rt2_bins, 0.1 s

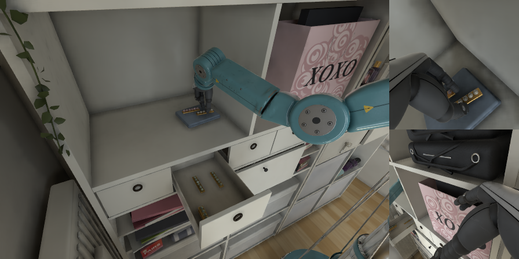R 315 -77 1540, -25 69 -68, 93 37 3, 96, tips 15 -12 123, 21 106 124, 4 106 125. L 572 450 1232, -1 -13 -99, -100 4 0, 13, tips 15 -27 124, 15 -66 126, 7 -43 74. Camera 36 742 1580, 73 -34 -60, -43 -90 0

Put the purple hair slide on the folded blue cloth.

0 128 128 128 128 128 128 0 128 128 128 128 128 128 128 128 128 120 131 132 124 123 138 222 128 128 128 128 127 129 128 128 128
